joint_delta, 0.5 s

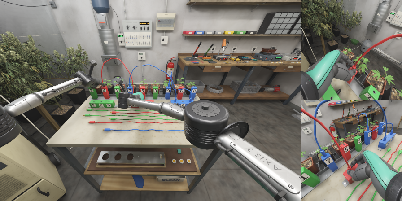R joints 89 -11 -100 46 -150 70 -30, 701 107 70, 63 36 -69, 52 -86 3, 0, tips 16 37 124, 16 58 126, 7 45 62, -10 43 56, -22 42 51. L joints 91 38 -87 52 47 -39 110, 800 344 129, 64 -37 -67, -51 -86 0, 0, tips 16 -37 123, 16 -59 125, 6 -45 63, -10 -43 56, -22 -42 51. Torso joints 243. Base. Head 0 28. Camera 144 -1 452, 82 0 -58, 0 -100 0

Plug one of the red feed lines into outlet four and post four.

R492489497479501489497500t504535482i508462478m500500500r500500500l500500500 L506490470485515513507500t504468483i507534481m500500500r500500499l500500500 T498 B500500500
